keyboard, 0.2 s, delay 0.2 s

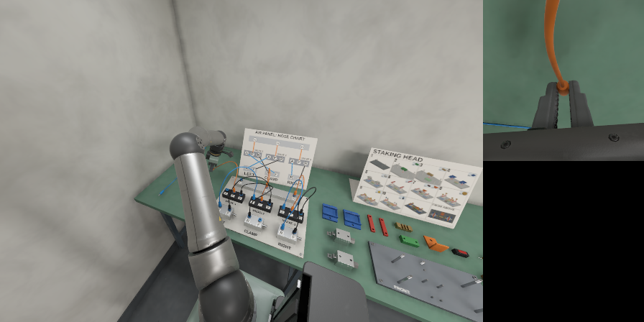R -181 645 723, -28 96 0, 0 0 -100, 11. Base. Head -67 39. Camera 730, 0 63 78, 100 0 0

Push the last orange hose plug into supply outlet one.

> d36 r17 s11 e1 l13 x11
